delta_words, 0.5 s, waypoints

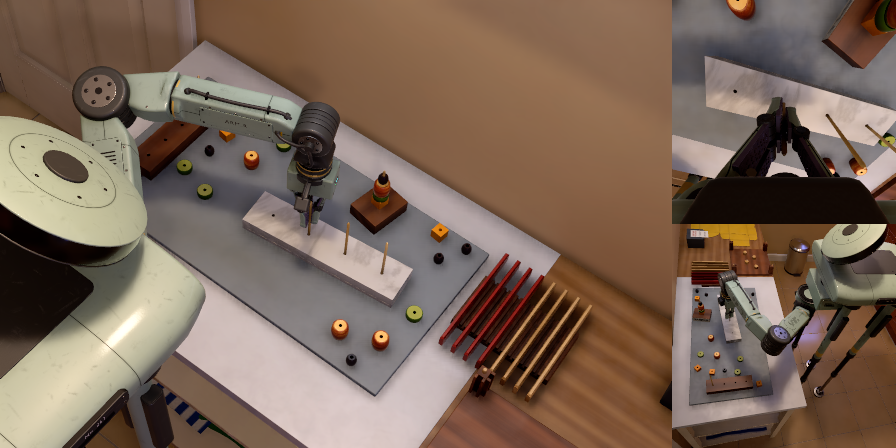R 42 1548 1081, 0 100 0, 96 0 -26, 3. Base. Camera 1649, 5 82 56, 100 -6 0

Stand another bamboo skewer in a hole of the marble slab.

R down 3 tipaway 0 open 12 B500500500
